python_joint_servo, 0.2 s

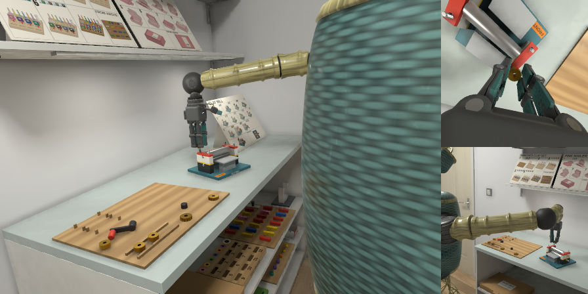R joints 103 36 75 85 -79 -83 -163, 857 -174 135, 0 0 -100, -49 87 0, 24. Torso joints 621. Base. Camera -102 480 395, 76 -60 -24, -63 -77 -7
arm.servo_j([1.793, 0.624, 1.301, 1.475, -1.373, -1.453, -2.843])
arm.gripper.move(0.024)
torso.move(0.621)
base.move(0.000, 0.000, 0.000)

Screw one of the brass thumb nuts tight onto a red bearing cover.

arm.servo_j([1.788, 0.625, 1.294, 1.478, -1.377, -1.443, -2.841])
arm.gripper.move(0.000)
